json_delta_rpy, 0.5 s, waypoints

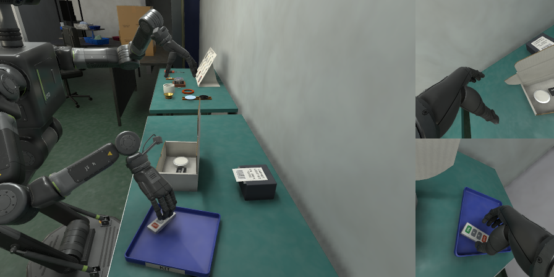R 451 -410 66, 0 0 -100, 69 -72 0, 49, tips 15 14 124, 21 79 125, 4 79 125, -12 80 122, -27 82 110. L 563 37 360, 0 0 -100, -100 0 0, 96, tips 15 12 123, 21 -106 124, 4 -106 125, -13 -107 122, -28 -104 102. Base. Camera 464 -977 616, 19 86 -48, 98 -20 3

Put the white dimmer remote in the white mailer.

{"right": {"position": {"x": 2.2, "y": -1.7, "z": -40.1}, "rotation": {"roll": 0.1, "pitch": 0.1, "yaw": -0.4}, "thumb": {"thumb_x": -0.1, "thumb_y": 0.6, "thumb_z": 0.1}, "index": {"index_x": 0.0, "index_y": -1.4, "index_z": 0.0}, "middle": {"middle_x": 0.0, "middle_y": -1.4, "middle_z": 0.0}, "ring": {"ring_x": 0.0, "ring_y": -1.4, "ring_z": 0.0}, "little": {"little_x": 0.1, "little_y": 0.1, "little_z": 0.0}}, "left": {"position": {"x": -0.1, "y": 0.0, "z": 0.1}, "rotation": {"roll": 0.0, "pitch": -0.1, "yaw": 0.0}}}
